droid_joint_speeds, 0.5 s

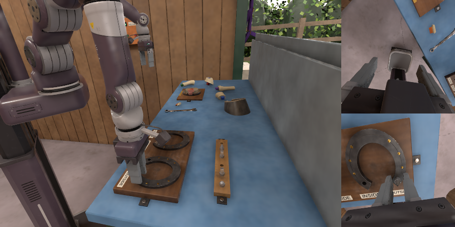R joints 68 50 1 125 1 4 154, 178 -483 45, 0 1 -100, -69 -73 -1, 26. L joints -9 35 2 89 0 53 9, 507 113 238, 0 0 -100, 0 -100 0, 94. Torso joints 817. Base. Camera 73 -873 390, 45 80 -40, 85 -52 -8

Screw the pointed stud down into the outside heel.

[0.01, 0.02, -0.03, 0.00, 0.04, 0.01, -2.26, 0.73, 0.00, 0.00, 0.00, 0.00, 0.00, 0.00, 0.00, 0.00, 0.000, 0.000, 0.000, 0.000]
